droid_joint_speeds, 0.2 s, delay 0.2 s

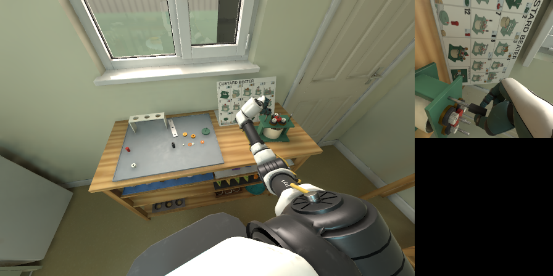R joints 28 30 68 -32 -63 -8, 506 -636 1050, -26 -84 -48, 96 -28 -4, 6, tips 17 31 124, 16 60 125, 7 45 65, -10 42 58, -22 41 52. Torso joints 441. Base. Head -25 48. Camera 64 -39 1542, 60 -28 -74, -42 -91 0

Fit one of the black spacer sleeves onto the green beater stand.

[-0.02, -0.03, -0.11, -0.07, 0.10, 0.10, 1.00, 0.000, 0.000, 0.000, 0.000, 0.000, 0.000, 0.000, 0.000, 0.000, 0.000, 0.000, 0.000, 0.000, 0.000, 0.000, 0.000, 0.000, 0.000, 0.00, 0.00, 0.00]
